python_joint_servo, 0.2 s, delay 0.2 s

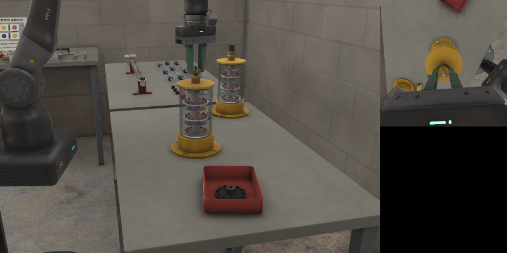R joints -8 29 75 0 76 -113, 568 7 254, 0 0 -100, -86 -52 0, 27. Torso joints 453. Base. Camera 527 -1110 475, 2 94 -34, 100 -2 0
arm.servo_j([-0.140, 0.508, 1.303, 0.004, 1.329, -1.973])
arm.gripper.move(0.027)
torso.move(0.453)
base.move(0.000, 0.000, 0.000)

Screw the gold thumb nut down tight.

arm.servo_j([-0.141, 0.508, 1.306, 0.002, 1.325, -1.114])
arm.gripper.move(0.018)
